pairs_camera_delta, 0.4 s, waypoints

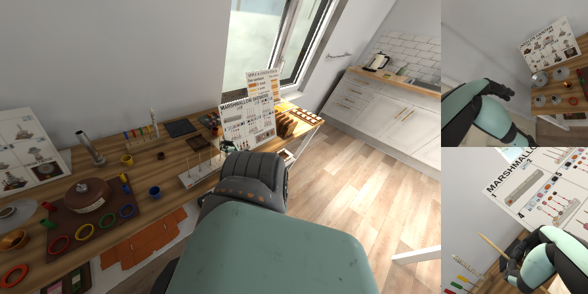R -8 -12 719, -98 -17 -1, 11 -63 77, 0, tips 14 32 90, 16 43 92, 5 37 56. L -405 121 -38, -10 72 69, 95 27 -15, 81, tips 13 10 103, 18 -89 104, 3 -90 105. Base. Head -73 42. Camera 618, 10 -72 -69

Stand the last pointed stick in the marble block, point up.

R: position x=-5 y=+5 z=+2 thumb thumb_x=+0 thumb_y=+3 thumb_z=-1 index index_x=+1 index_y=-2 index_z=-2 middle middle_x=+0 middle_y=+0 middle_z=+0 | L: position x=+0 y=+0 z=+0
